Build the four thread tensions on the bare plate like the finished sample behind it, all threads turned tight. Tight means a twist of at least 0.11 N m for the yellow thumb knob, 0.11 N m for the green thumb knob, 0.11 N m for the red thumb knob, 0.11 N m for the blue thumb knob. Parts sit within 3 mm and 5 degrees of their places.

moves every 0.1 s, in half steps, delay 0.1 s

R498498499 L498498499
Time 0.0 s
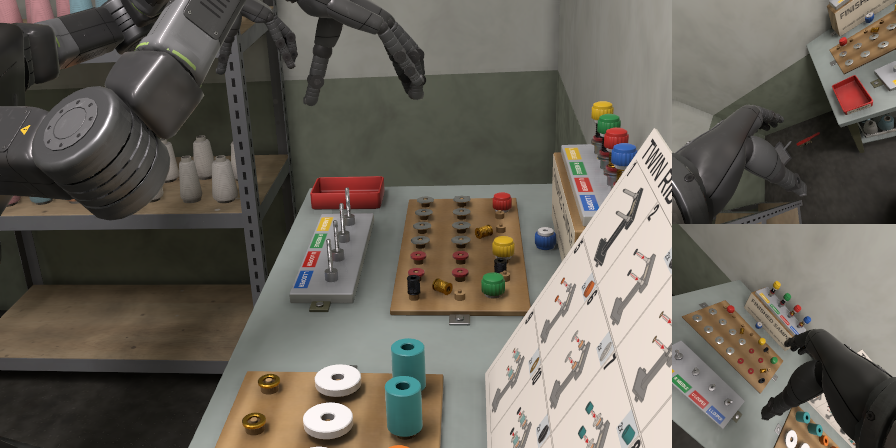C523 R507557497500600500599500511096t515488623i521606624m504606625r487607622l472604602e445553441 L464572615500600500401500488096t515512623i521394624m504394625r487393622l472396602e399560670

B504504500
B512512500
B524524500
B534534501
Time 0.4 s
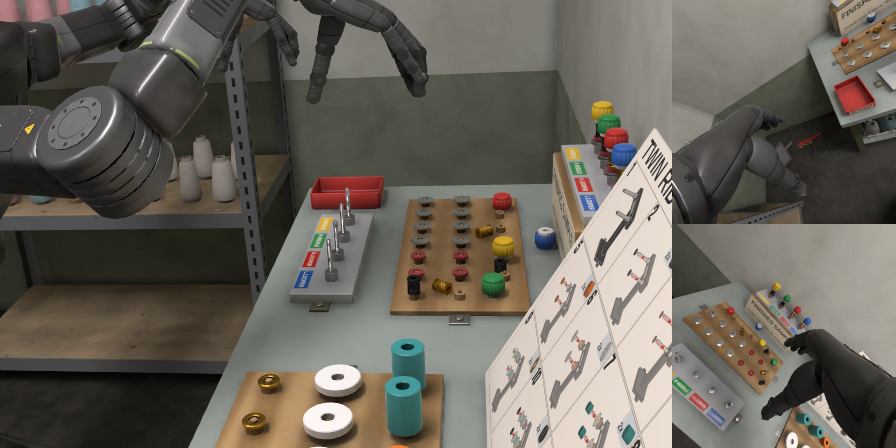C523 R509557499500600501599500511096t515488623i521606624m504606625r487607622l472604602e447553443 L466572617500600500401500489096t515512623i521394624m504394625r487393622l472396602e401560672

B540540501
B538539501
B533533500
B523523500
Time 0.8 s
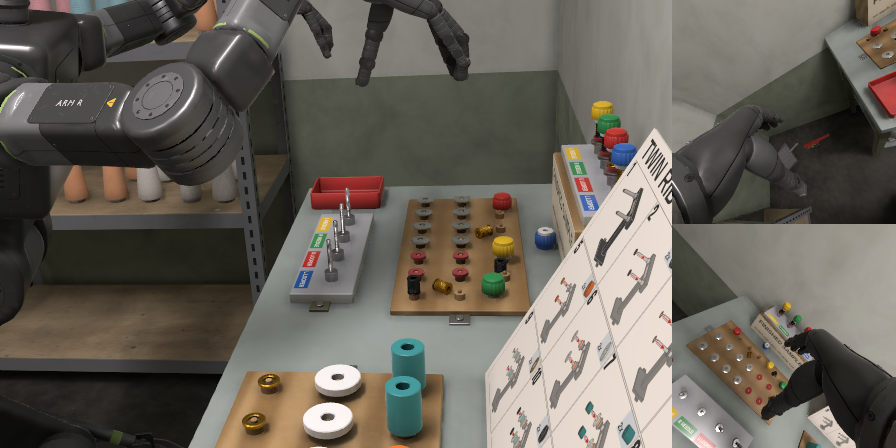C523 R524558519499600499599501512096t515488623i521606624m504606625r487607622l472604602e460553460 L481573637499600499401499488096t515512623i521394624m504394625r487393622l472396602e413560689

B511510500
L493492490
hold
hold
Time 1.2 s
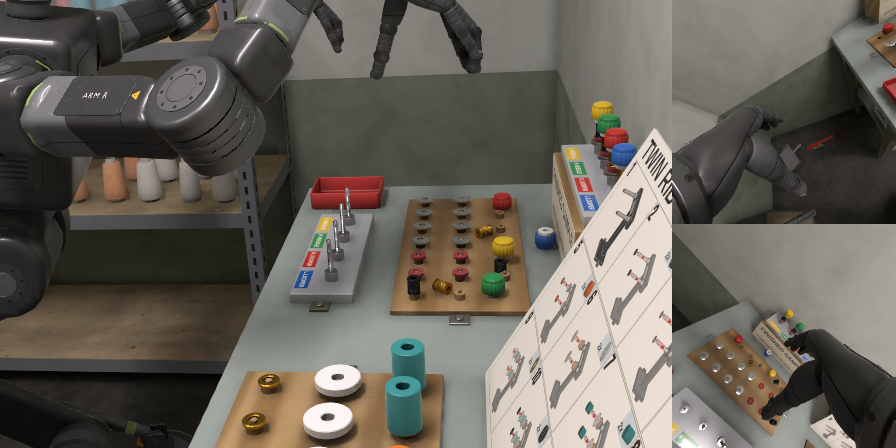C523 R527557522500600500599500512096t515488623i521606624m504606625r487607622l472604602e465553465 L484572640500600500401500488096t515512623i521394624m504394625r487393622l472396602e419559695

hold
hold
hold
hold
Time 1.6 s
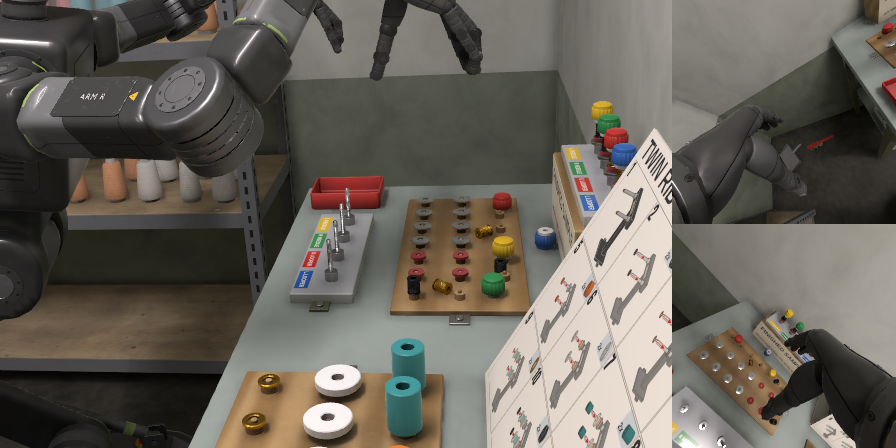C523 R527557522500600500599500512096t515488623i521606624m504606625r487607622l472604602e465553466 L484573640500600500401500488096t515512623i521394624m504394625r487393622l472396602e419560695

hold
hold
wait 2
Rr500499500
Ri501500500m501500500r500482501l500495503
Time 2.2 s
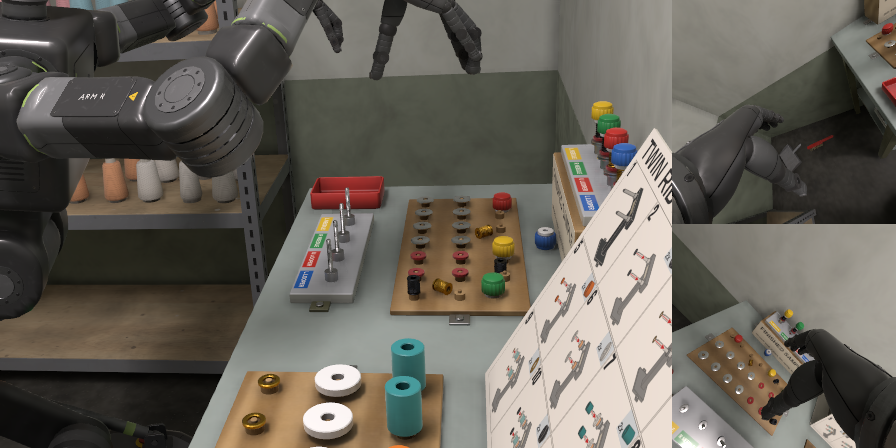C523 R527557522500600500599500512096t515488623i521606624m504606625r487607622l472604602e465553466 L484572640500600500401500488096t515512623i521394624m504394625r487393622l472396602e419560695

Ri502500500r501452490l503467506
Rm502500500r502437461l507440489
Ri502500500r502454449l507441460
Rr502480458l502468454
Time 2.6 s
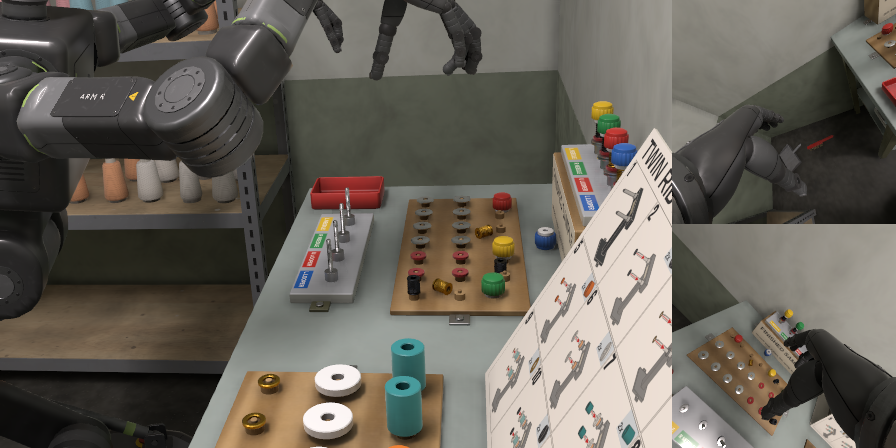C523 R527557522500600500599500512096t515488623i523605624m505606625r488559611l476571608e465553466 L484572640500600500401500488096t515512623i521394624m504394625r487393622l472396602e419560695

Rr501497482l501493468
Rl501501491
Rt500502501i500495501m500498500r500500495l501501496
R498508499t500507501i500489501m500492500
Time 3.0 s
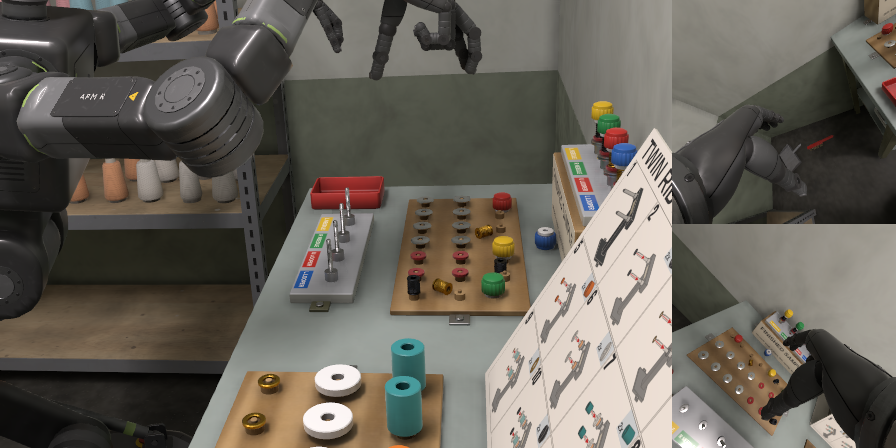C523 R527557522500600500599500512096t515488623i524605624m506606625r490540570l478539562e465553466 L484572640500600500401500488096t515512623i521394624m504394625r487393622l472396602e419560695

R496524499500498500500t500511501i500486501m500488500
R493554498500494500500t500512501i500488500m500488500l500500499
R493578498501490498500t500513500i500489500m500488500
R493602496501484498500t500512500i500489500m500488500
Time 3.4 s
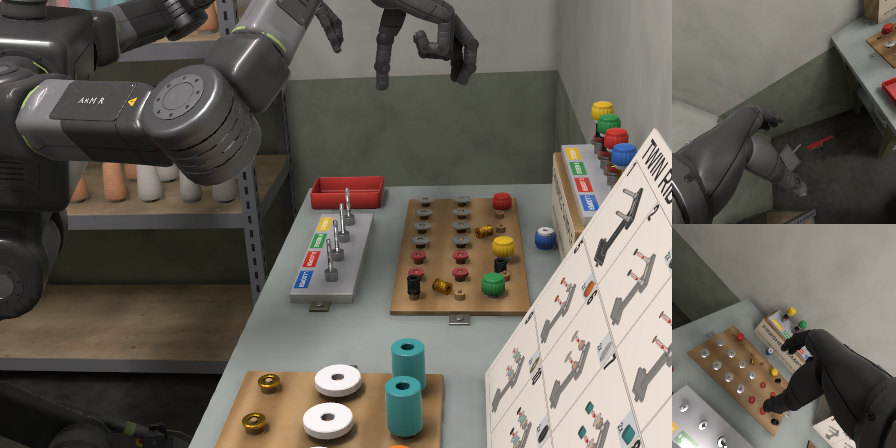C523 R526562522500600500599500513080t515498624i524591626m506595625r490540566l479539560e464556464 L484572640500600500401500488096t515512623i521394624m504394625r487393622l472396602e419560695

R491614496501482498500t500512500i500489500m500488500
R489620497501480498500t500512500i500489500m500488500
R489618497501480498500t500511500i500494500m500488500
R491612496501480498500t500510500i500495500m500495500
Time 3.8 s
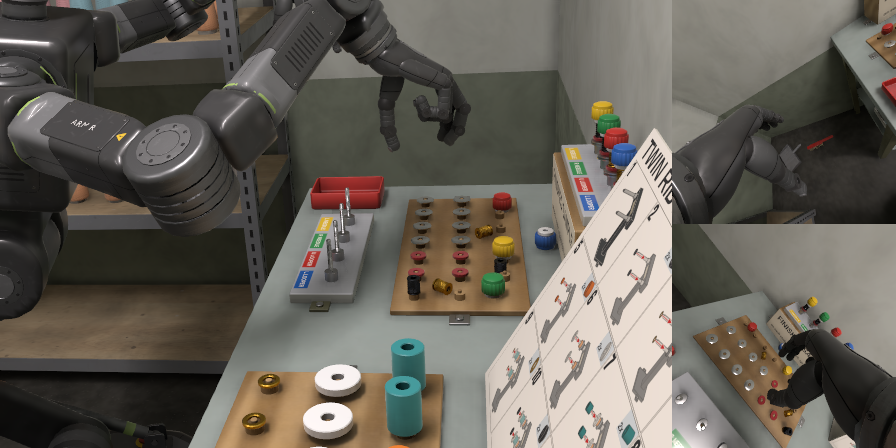C523 R525583522501600501597499524052t515512625i524578626m506581625r490540566l479539560e458567457 L484572640500600500401500488096t515512623i521394624m504394625r487393622l472396602e419560695

R491602498501484498500t500502500i500496500m500495500
R493584498501488498500t500503500m500497500
R493564498499492498500m500498500
R496538499t500510498i499495499m500495499r500501498l500500498
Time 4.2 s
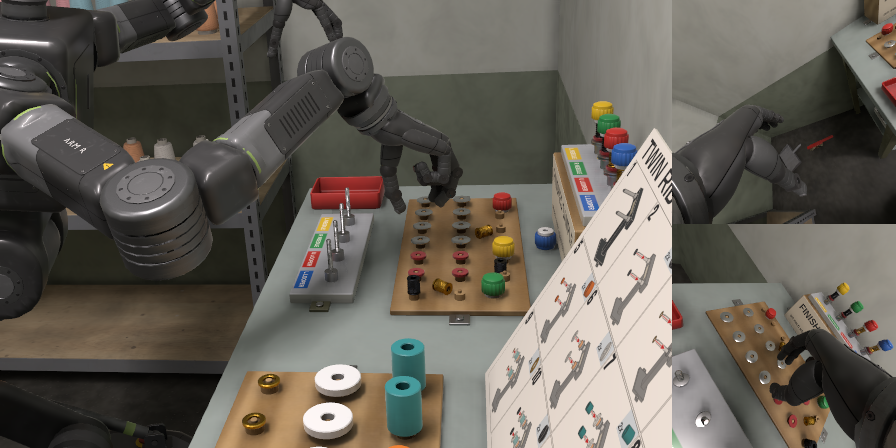C523 R524603521503600501594497535038t515520625i524572626m506573625r490540566l479539560e452576452 L484572640500600500401500488096t515512623i521394624m504394625r487393622l472396602e419560695

R498520501500498500500t500501500i500499500m500499500r500501500l501500500
Ri500501500
Rr500500501l500500501
R498498499
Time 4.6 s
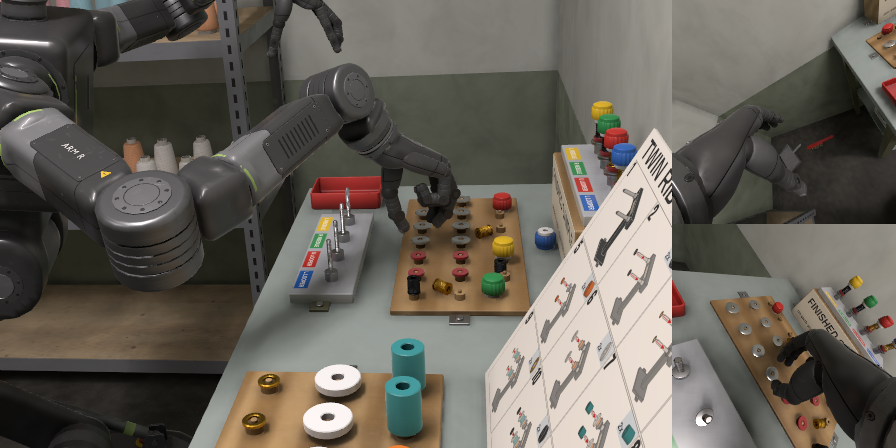C523 R524609521503600501593497537031t515524624i523570625m506570625r490540565l479539559e451578451 L484572640500600500401500488096t515512623i521394624m504394625r487393622l472396602e419560695

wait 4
R496496501
hold
hold
hold
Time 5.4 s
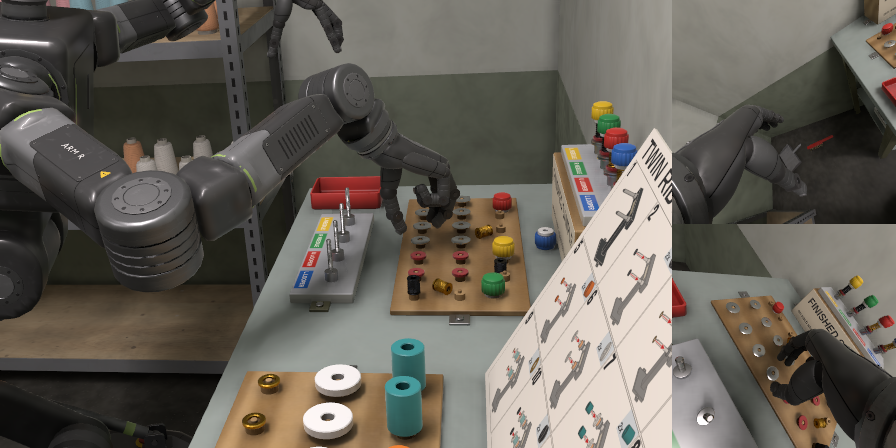C523 R523609521503600501593497537034t515522624i524572625m506571625r490540566l478539560e451578451 L484572640500600500401500488096t515512623i521394624m504394625r487393622l472396602e419560695

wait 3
R500506500
R501518502
R501528502
R501530502499500498500
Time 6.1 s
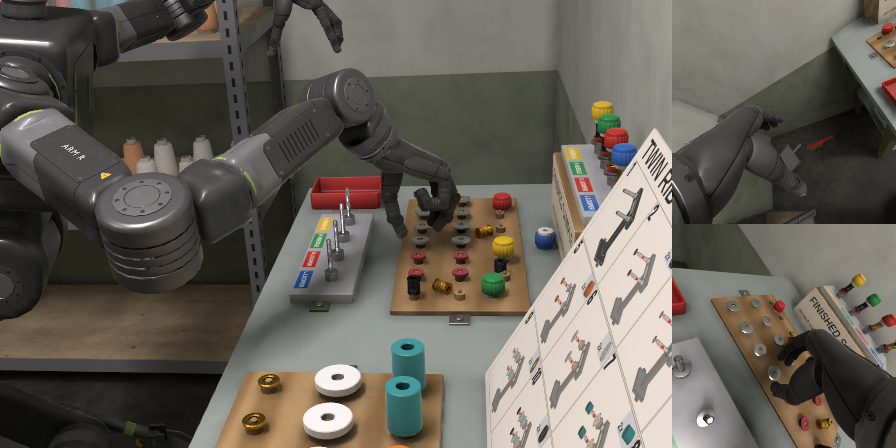C523 R524611521503600501593497537034t515522624i524572625m506571625r490540566l478539560e450578451 L484572640500600500401500488096t515512623i521394624m504394625r487393622l472396602e419560695

R500520500
R498512501
hold
hold
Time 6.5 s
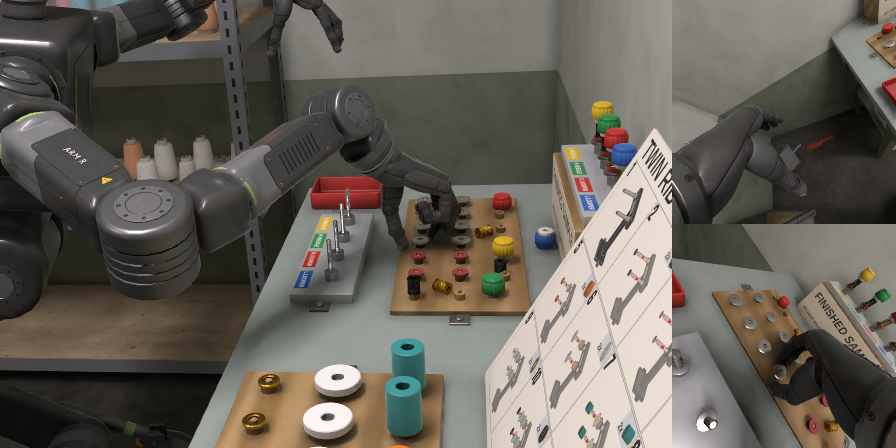C523 R524615522503600501593496537034t515522624i524572625m506571625r490540566l478539560e450580451 L484572640500600500401500488096t515512623i521394624m504394625r487393622l472396602e419560695

hold
Rt500504500i500497500m500497500
R498498499500502500500t500509500i500491500m500492500
Rt500503500i500499500m500499500
Rt500507499i500497499m500497499r500500499l500500499
Rt500503500i500496500m500496500r500500501l501500500
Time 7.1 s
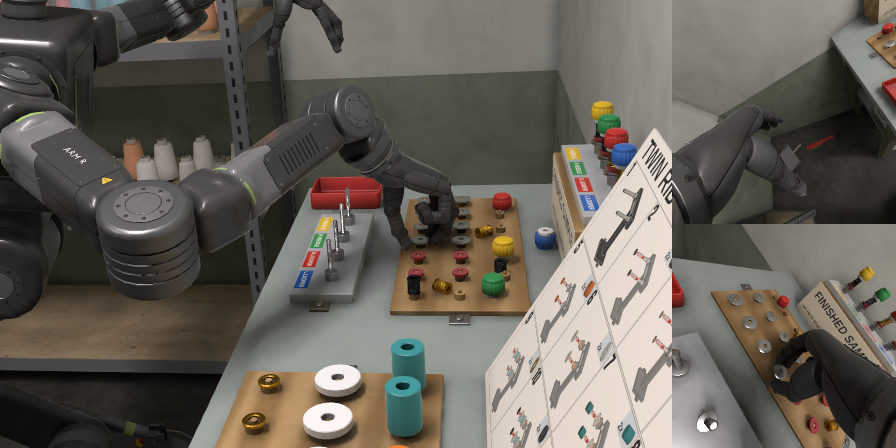C523 R524615522503600501593496536023t515528625i524566626m506566625r490540566l478539560e450580451 L484572640500600500401500488096t515512623i521394624m504394625r487393622l472396602e419560695

R498496501t500504500i500495500m500495500r500500501
R496488501t500499500i500501500m500501500r500500501
R493478506t501506498i499500499m500500499r500500499l500500499
R476468519500508500500t501512496i499497498m500497498r500500497l500500497
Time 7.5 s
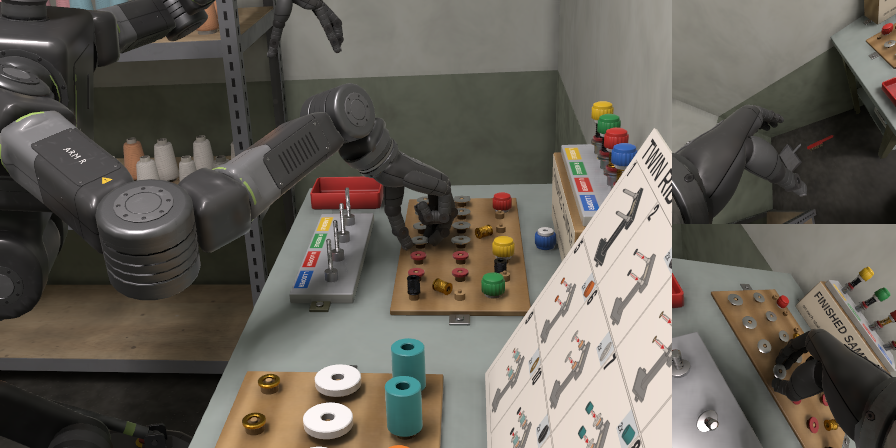C523 R524615522503600501593497536021t515528625i524565626m506564626r490540566l479539560e450580451 L484572640500600500401500488096t515512623i521394624m504394625r487393622l472396602e419560695

R459460537500520500500t501514496i499494499m500494498
R437454556500536500500r500500497
R427446565500550500500i499493498m500494498r500500497l501500498
R423448566500554500500i499492498m500493498r500500497l501501498
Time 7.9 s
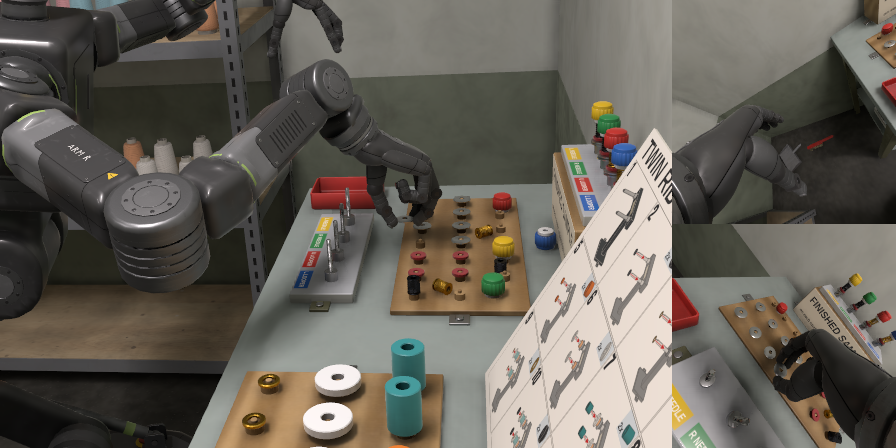C523 R517608528504600501597496525019t515532623i524566626m506565625r490540563l479539557e453579454 L484572640500600500401500488096t515512623i521394624m504394625r487393622l472396602e419560695

R427452563500552500500r500500497l501501498e564484577
R439468553500538500500m500494498r500500497l500500498e555474567
R452480541498526501500e542466552
R471498523498514501500i499494498r500501497l500500498e523474529
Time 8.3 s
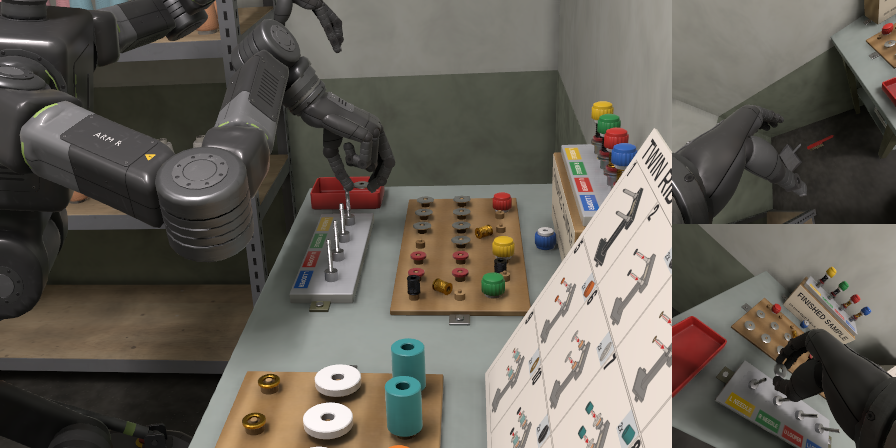C523 R503600540504600500600496492018t515531624i524565625m506564625r490540560l479540554e464576467 L484572640500600500401500488096t515512623i521394624m504394625r487393622l472396602e419560695

R486504510e510482512
R496506501501502502500e502492499
R498502499r499501499l500501499
hold
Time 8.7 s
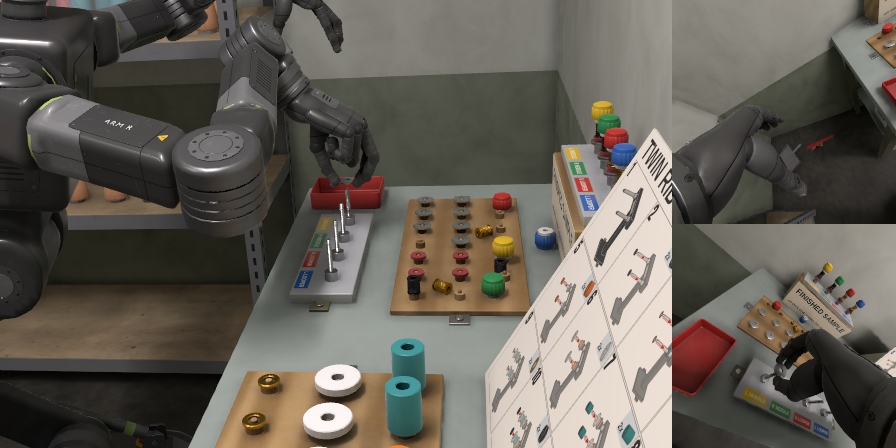C523 R500600543504600499599496486018t515531624i524565625m506564625r491541557l479540552e467572470 L484573640500600500401500488096t515512623i521394624m504394625r487393622l472396602e419560695

hold
Rr500501499l500501499
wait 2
R498502499
R498506499e498492494
R495510497e498486492
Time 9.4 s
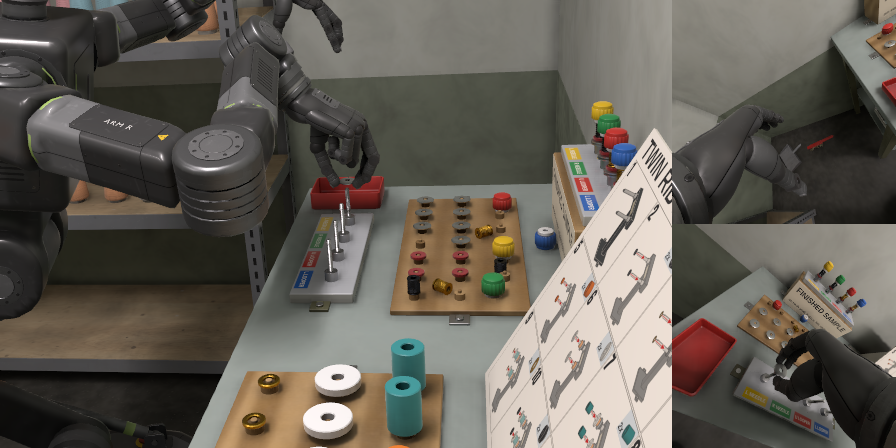C523 R500600543503600499599496486018t515531624i524565625m506564625r490542556l478542551e467572470 L484572640500600500401500488096t515512623i521394624m504394625r487393622l472396602e419560695

R497510497e498484492
R498514499e498492494
R498518499e498492494
R498530499e496494493
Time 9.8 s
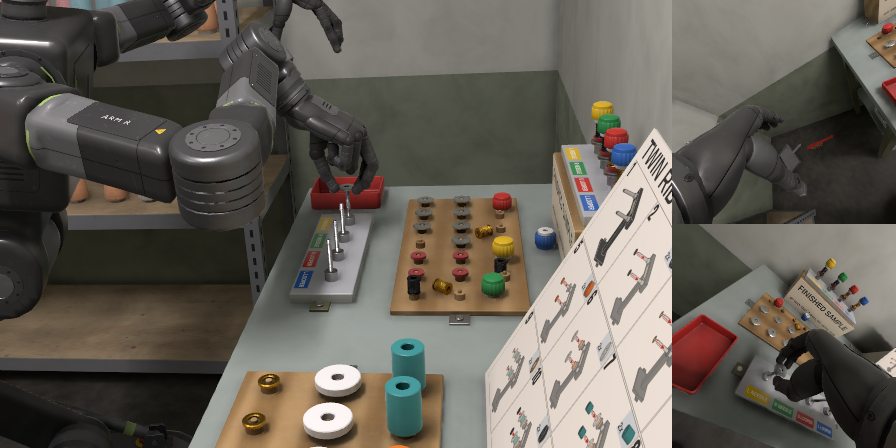C523 R499603543503600499599496486018t515531624i524565625m506564625r490542556l478542551e467570469 L484573640500600500401500488096t515512623i521394624m504394625r487393622l472396602e419560695

R498540499e496504493
R499540498
R498534499
R499520498
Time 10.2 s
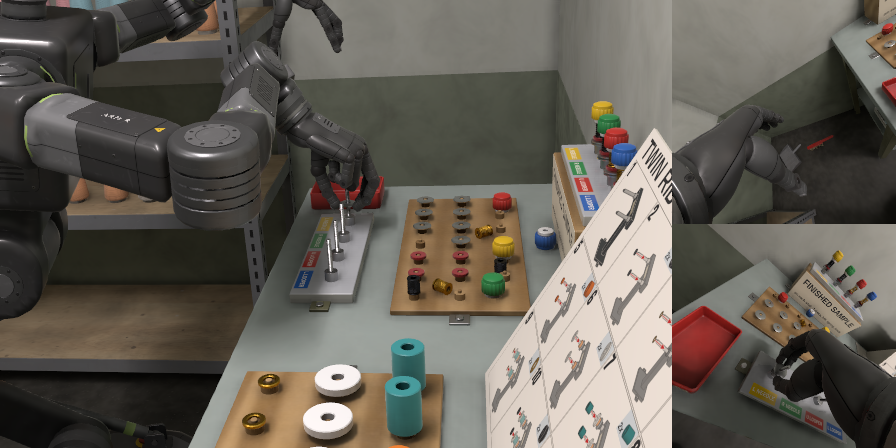C523 R499610543503600499599497486018t515531624i524565625m506564625r490542556l478542551e466570468 L484573640500600500401500488096t515512623i521394624m504394625r487393622l472396602e419560695

R498510501
hold
hold
hold
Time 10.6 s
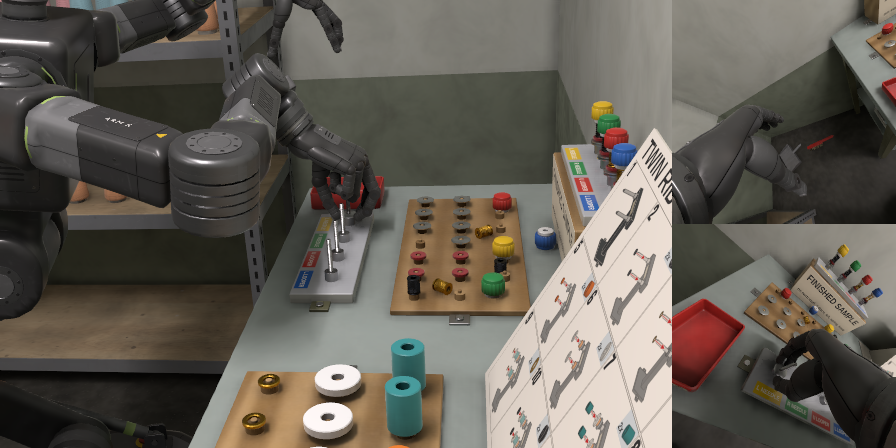C523 R499613543503600499599497486018t515531624i524565625m506564625r490542556l478542551e466572468 L484572640500600500401500488096t515512623i521394624m504394625r487393622l472396602e419560695

R499498498t501509498i499495499m500495498r500501500
Rt500503499i500498499m500498499
Rt500499500i500501500m500501500r500499500
Rt500499500i500502500m500502500r500499500
Rt500499500i500502500m500502500
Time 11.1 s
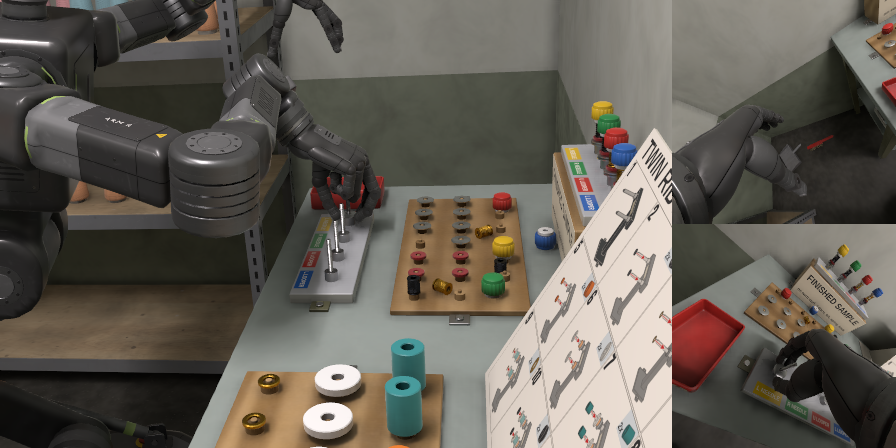C523 R499613543503600499599497486020t515530624i524565625m506565625r490543556l478542551e466572468 L484572640500600500401500488096t515512623i521394624m504394625r487393622l472396602e419560695

Rt500498500i500503500m500503500
Rt500497500i500503500m500503500
Rt500497500i500502500r500500501l500499501
Rt500497500r500498503
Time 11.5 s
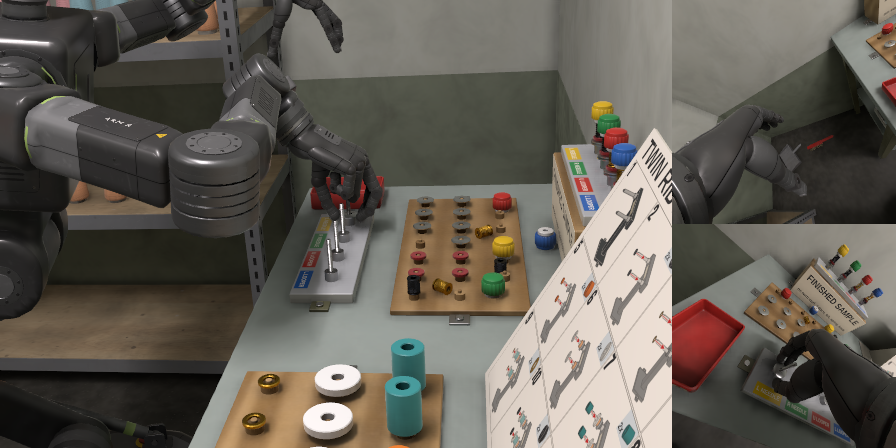C523 R499613543503600499599497486026t515528624i524569625m506568625r490542556l478542551e466572468 L484572640500600500401500488096t515512623i521394624m504394625r487393622l472396602e419560695

Rm500501500r500499506l501498505
Rt500498500l500499503
Rr500500503l501498504
Rr500500502l501498503
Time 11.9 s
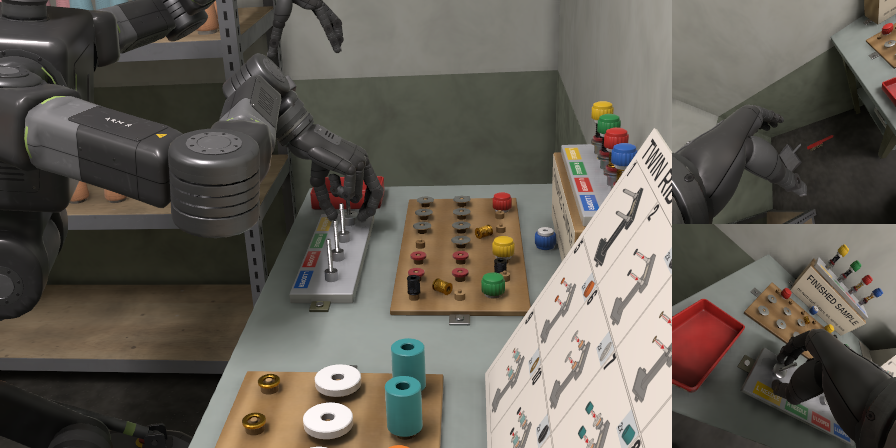C523 R499613543503600499599497486030t515525624i524570625m506570625r490540561l479540555e466572468 L484572640500600500401500488096t515512623i521394624m504394625r487393622l472396602e419560695

Rr500500502
Rl500500502
Rr500500502
R498492499t501498500i500502500m500502500r500500502
R498480499l500501501
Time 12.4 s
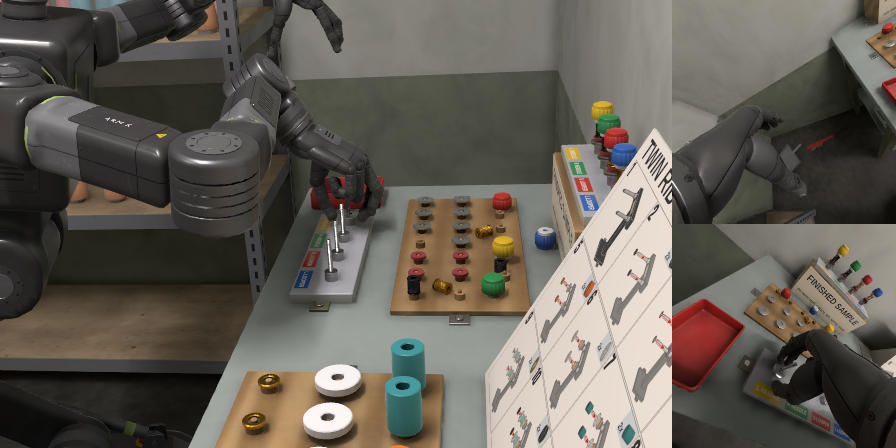C523 R499613543503600499599497486030t514524624i524570625m506570625r490540564l479538558e466572468 L484572640500600500401500488096t515512623i521394624m504394625r487393622l472396602e419560695

R498454499m500501500
R498426501
R516418506l500500501
R544432514500498500500
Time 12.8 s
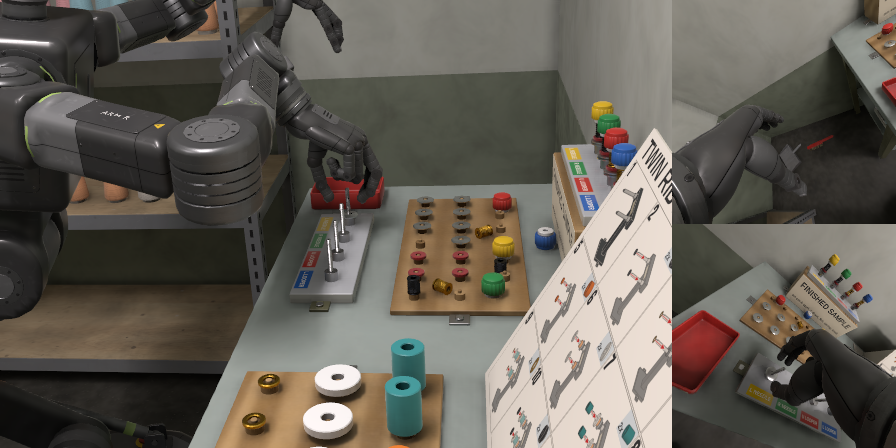C523 R499603543504600499599496486034t515522624i524571625m506571625r490540566l479539559e466568468 L484572640500600500401500488096t515512623i521394624m504394625r487393622l472396602e419560695

R576466524500496500500
R596500530500494500500
R608526533500492500500
R608538533499492498500
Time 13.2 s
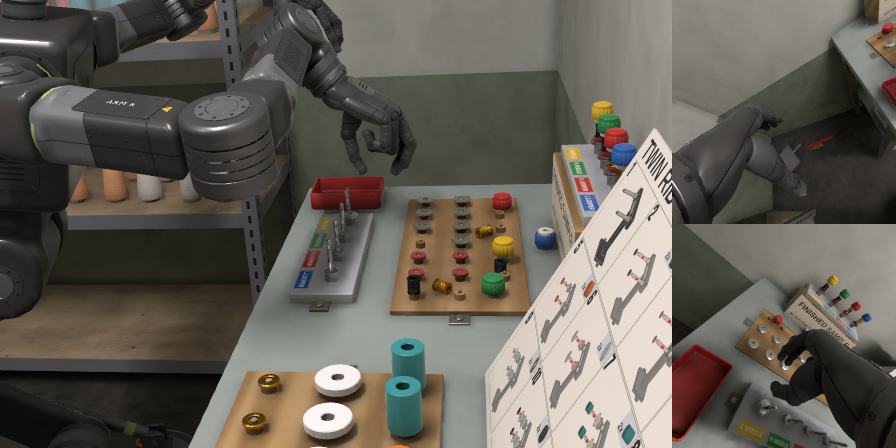C523 R514598548503600499599497489034t515522624i524571625m506571625r490540566l478539560e470564473 L484573640500600500401500488096t515512623i521394624m504394625r487393622l472396602e419560695

R606540534501492498500
R596538530501494498500
R584532525501494498500
R566526520
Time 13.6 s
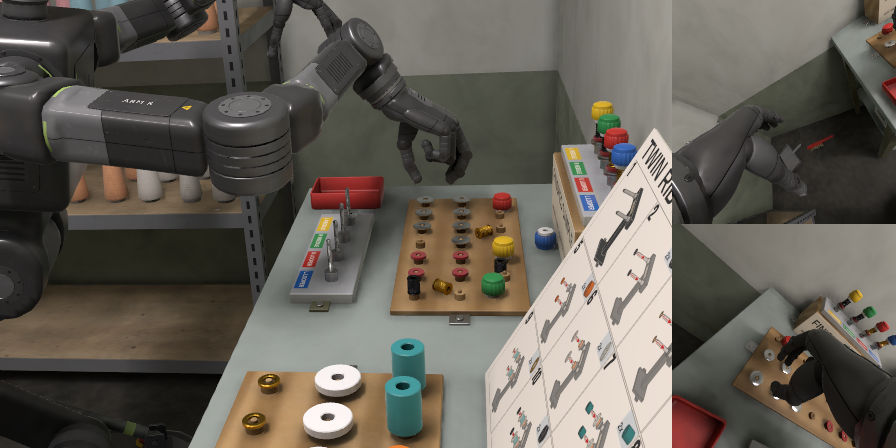C523 R534606554503600500600497493034t515522624i524572625m506571625r490540566l478539560e474566483 L484573640500600500401500488096t515512623i521394624m504394625r487393622l472396602e419560695

R543518512
R525510507
R511504501
hold
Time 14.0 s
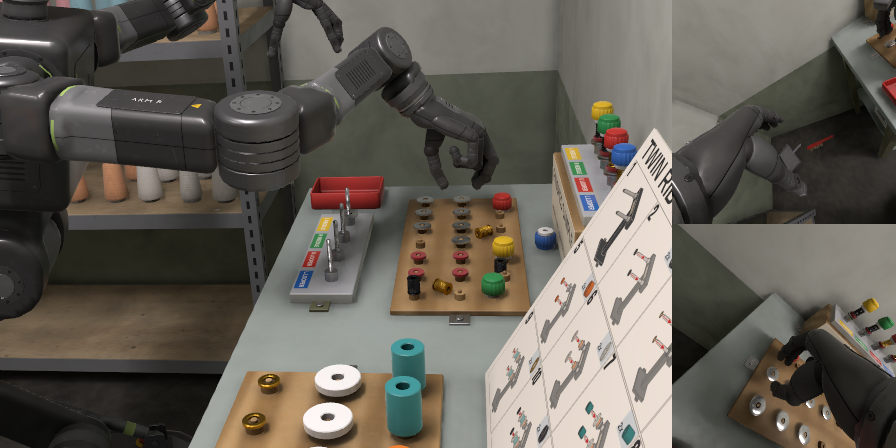C523 R543609557503600500600497495034t515522624i524572625m506571625r490540566l478539560e475567489 L484573640500600500401500488096t515512623i521394624m504394625r487393622l472396602e419560695

hold
hold
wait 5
R497508497
R497518497
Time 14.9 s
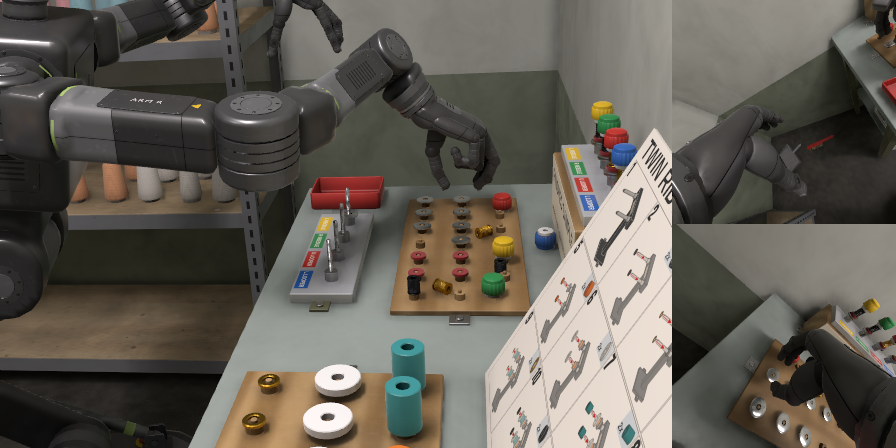C523 R543609557504600500600496494034t515522624i524572625m506571625r490540566l478539560e476568490 L484573640500600500401500488096t515512623i521394624m504394625r487393622l472396602e419560695

R497526497
R499526498
R499520498
R499512498
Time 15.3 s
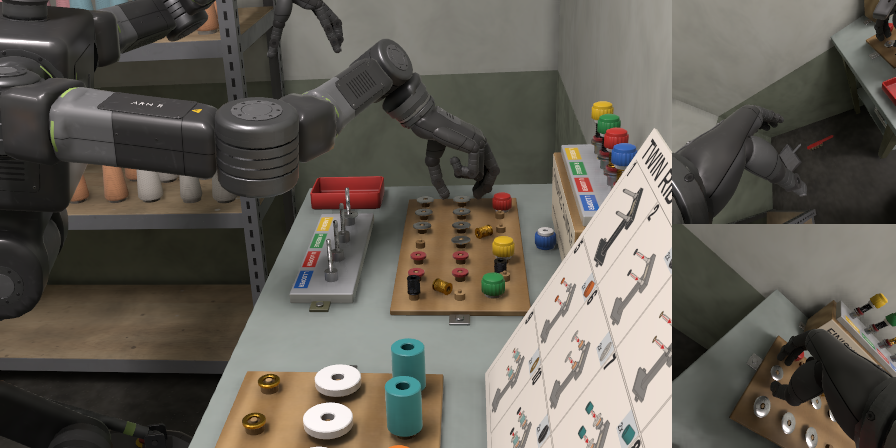C523 R543614557504600500600496494034t515522624i524572625m506571625r490540566l478539560e475570489 L484573640500600500401500488096t515512623i521394624m504394625r487393622l472396602e419560695

R498502499
R498500499
hold
hold
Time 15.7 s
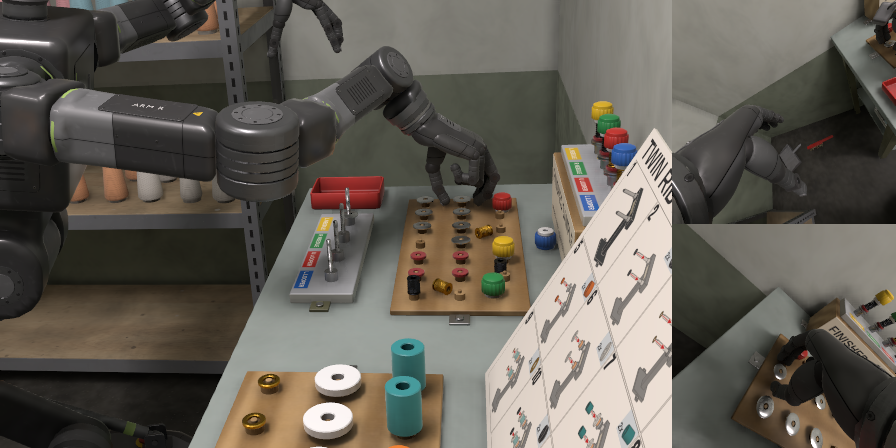C523 R543616557504600500600496494034t515522624i524572625m506571625r490540566l478539560e475571489 L484572640500600500401500488096t515512623i521394624m504394625r487393622l472396602e419560695

Rt500504500i500496500m500495500
R498498499500502500500t500510500i500490500m500489500
Rt500508500i500492500m500493500
Rt500504500i499499500m500499500l501500499
R499498498t500508498i499498499m500498498r500500498l501500497
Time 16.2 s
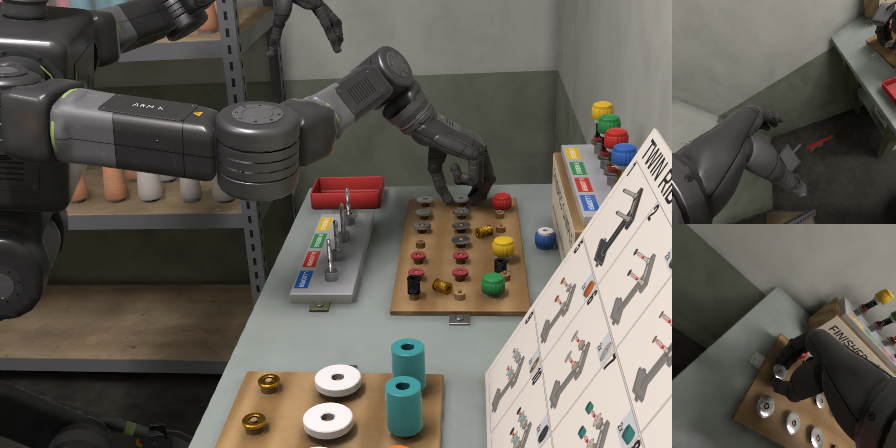C523 R543616557504600500600496494021t515528624i524564625m506564626r490540566l478539560e475571490 L484572640500600500401500488096t515512623i521394624m504394625r487393622l472396602e419560695

R499496498t501513496i499495498m500495497r500500497
R497488497500498500500
R488478495i499493498m500493498r500500497l501500497
R467470487r500500497
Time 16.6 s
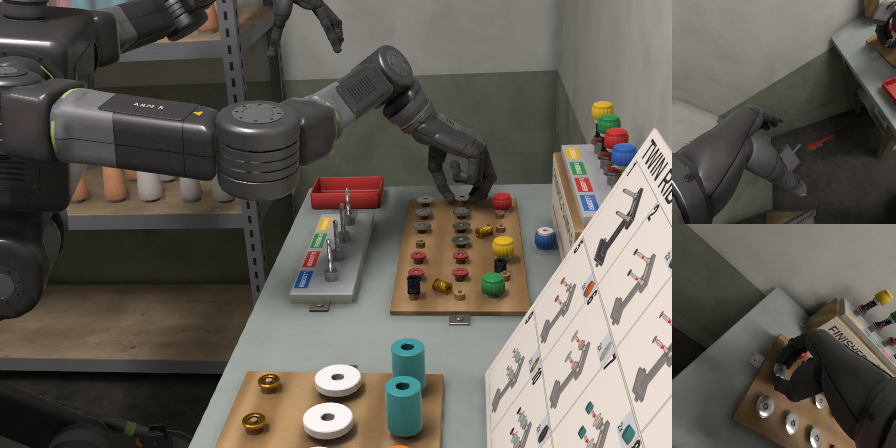C523 R542615557504600500600496494018t516531623i524565625m506564624r490540563l479539557e475570490 L484573640500600500401500488096t515512623i521394624m504394625r487393622l472396602e419560695

R442468479500502500500
R416464470500504500500m500494498r500500497l500500498
R401460467500506500500
R392456465500508500500
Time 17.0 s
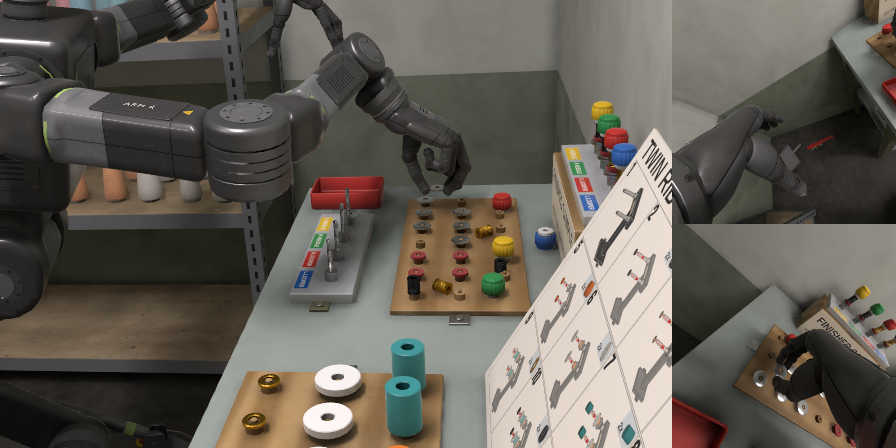C523 R531608553504600500600496493018t516530624i524565625m506563625r491540560l479539554e473568483 L484573640500600500401500488096t515512623i521394624m504394625r487393622l472396602e419560695

R389458464501508502500t500511497i499494499r499501498l500501498e480492452
R392460465501508502500
R401468467499506502500
R417478472r500501499l500501499
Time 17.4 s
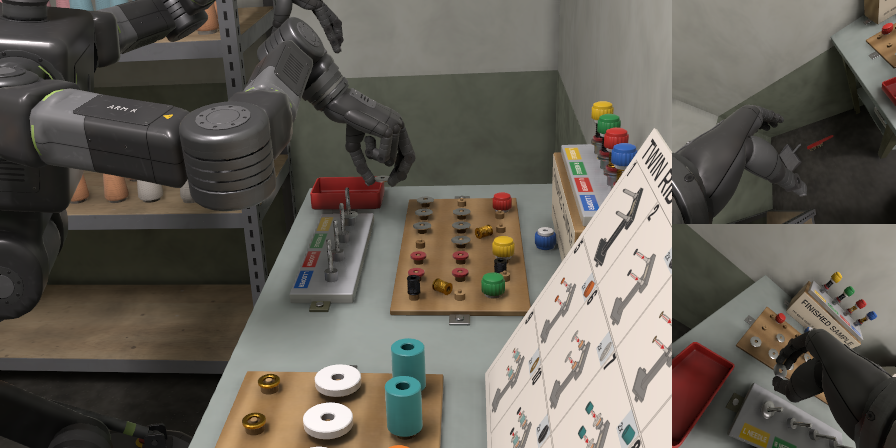C523 R510601546504600500599496488018t516530624i524564625m506563625r490541557l479540552e469566473 L484573640500600500401500488096t515512623i521394624m504394625r487393622l472396602e419560695

R435490477499502502500
R463500486501502502500
R483506492r500501499l500501499
hold
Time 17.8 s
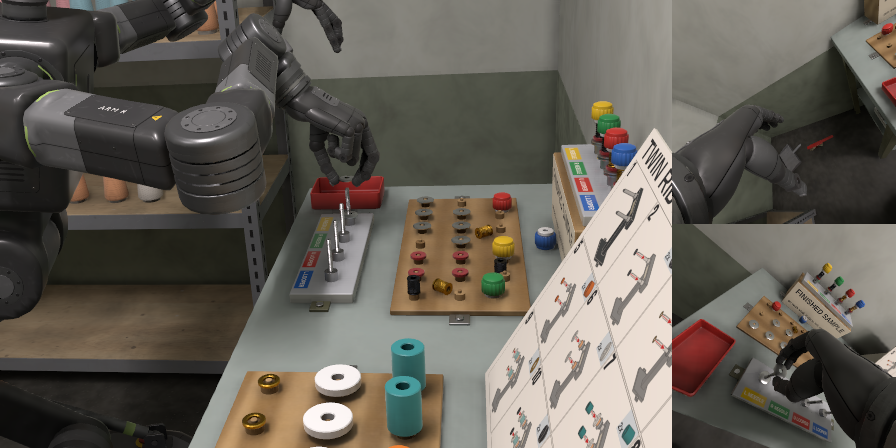C523 R500599543504600500599496486018t515530624i524564625m506563625r490542557l478541551e467565468 L484572640500600500401500488096t515512623i521394624m504394625r487393622l472396602e419560695

hold
hold
R498504501
R498508501
R498512501
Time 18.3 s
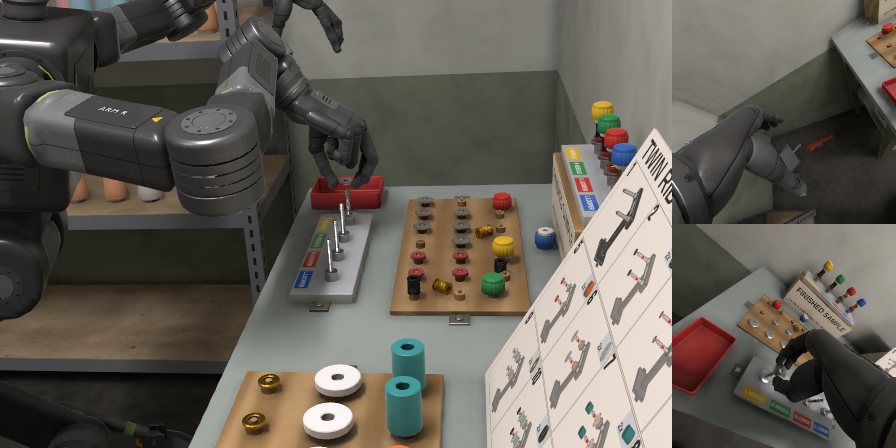C523 R499600543504600500599496486018t515530624i524564625m506563625r490542556l478542551e467566468 L484572640500600500401500488096t515512623i521394624m504394625r487393622l472396602e419560695

R499512498
R498522499
R498534499
R498540499
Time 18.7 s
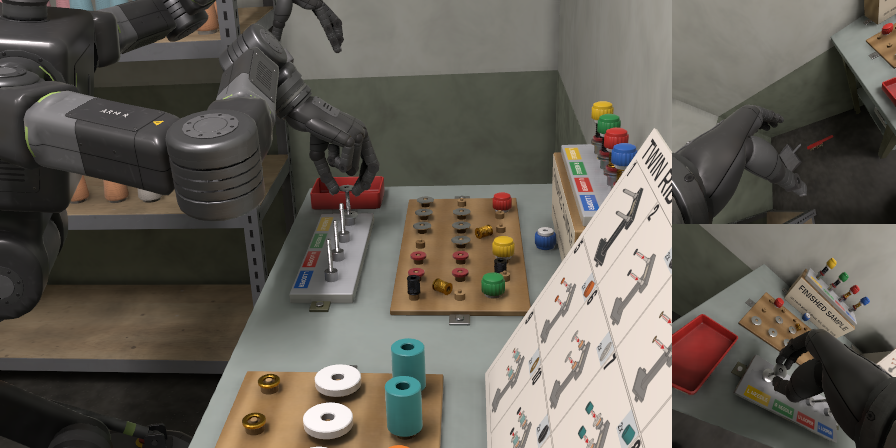C523 R500604543503600500599497486018t515530624i524564625m506563625r490542556l478542551e466567468 L484572640500600500401500488096t515512623i521394624m504394625r487393622l472396602e419560695

R499538498
R499528498
R498516499
hold
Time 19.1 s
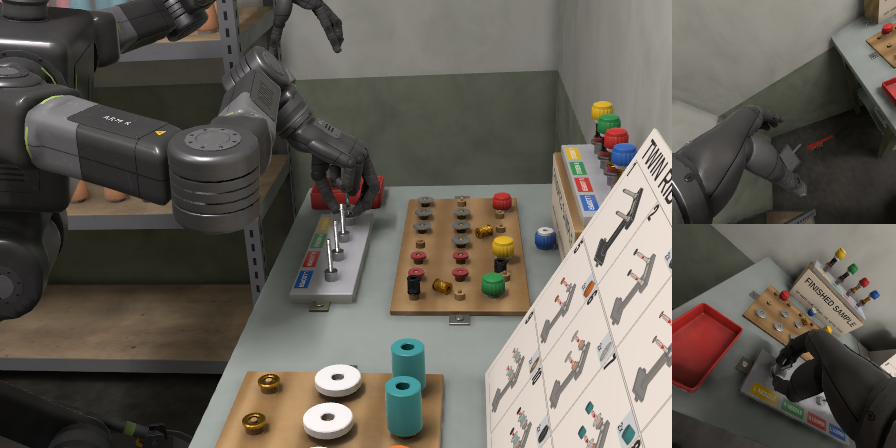C523 R499611543503600500599497486018t515530624i524564625m506563625r490542556l478542551e466571467 L484572640500600500401500488096t515512623i521394624m504394625r487393622l472396602e419560695

hold
hold
Rt500509498i500496499m500496499r500501500
R500498500500502500500t500503500i500499500m500499500
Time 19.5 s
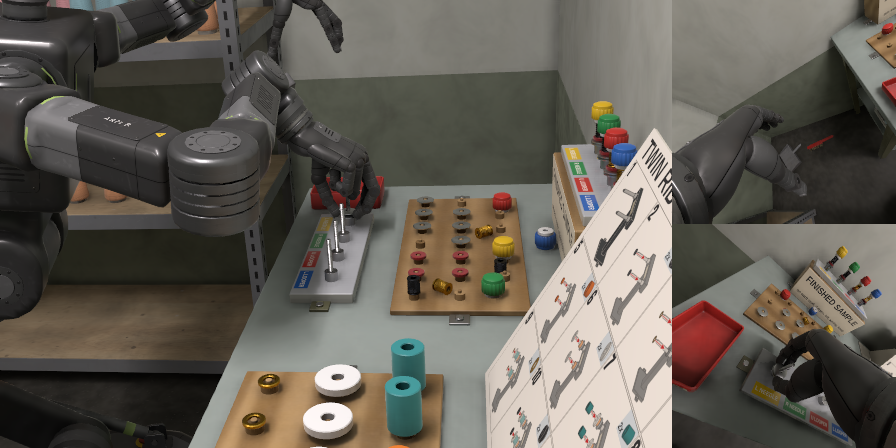C523 R499612543504600500599496486018t515530624i524564625m506563625r490542556l478542551e466571467 L484572640500600500401500488096t515512623i521394624m504394625r487393622l472396602e419560695

Rt500499500i500501500m500501500r500499500
Rt500499500r500499500
R498498499t500498500i500502500m500502500
R498496499t500498500i500503500m500502500
